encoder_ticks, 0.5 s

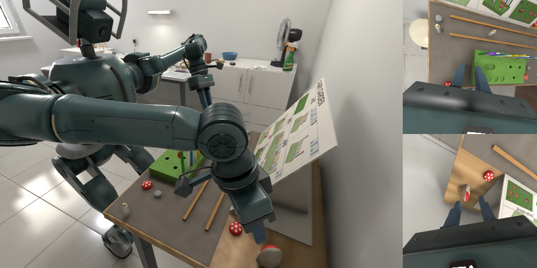R joints 113 25 -120 53 -62 68 -19, 670 -225 108, 31 12 -94, -63 77 -11, 40. L joints 125 60 -105 131 -84 71 -114, 400 171 129, 39 -21 -90, -13 -98 17, 24. Torso joints 234. Base. Camera 671 -448 432, -37 76 -54, 90 44 0
3328,2334,684,2649,1343,2820,1836,40,3473,2730,855,3537,1088,2857,752,24,234,0,0,2048

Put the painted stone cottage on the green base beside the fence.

3246,2215,687,2406,1375,2833,2014,40,3474,2837,834,3373,1289,3009,460,24,234,0,0,2048
